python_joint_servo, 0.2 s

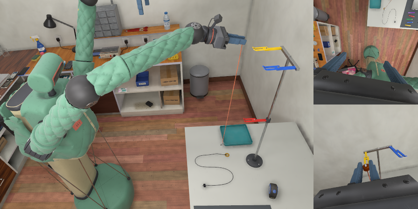R joints 137 4 -122 66 -105 41 -107, 1014 144 1549, 96 15 -24, 16 -99 0, 19. L joints -5 146 39 85 148 -111 30, 556 322 1635, 0 0 -100, 0 -100 0, 110. Torso joints 634. Camera 891 -755 2033, -23 69 -69, 97 20 -12
right.servo_j([2.398, 0.068, -2.131, 1.146, -1.841, 0.717, -1.864])
right.gripper.move(0.019)
left.servo_j([-0.086, 2.545, 0.680, 1.478, 2.585, -1.934, 0.522])
left.gripper.move(0.110)
torso.move(0.634)

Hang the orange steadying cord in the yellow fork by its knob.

right.servo_j([2.396, 0.066, -2.131, 1.142, -1.840, 0.716, -1.866])
right.gripper.move(0.000)
